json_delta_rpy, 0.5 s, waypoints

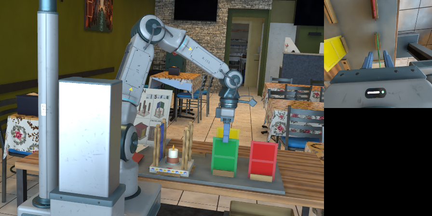R 389 -326 159, 0 0 -100, -100 3 0, 30. Base. Camera -994 -339 504, 97 18 -17, 20 -98 5

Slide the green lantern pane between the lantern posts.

{"arm": {"position": {"x": 0.3, "y": 0.1, "z": -18.7}}, "base": {"forward": -0.1, "left": 0.0, "turn_left": 0.0}}
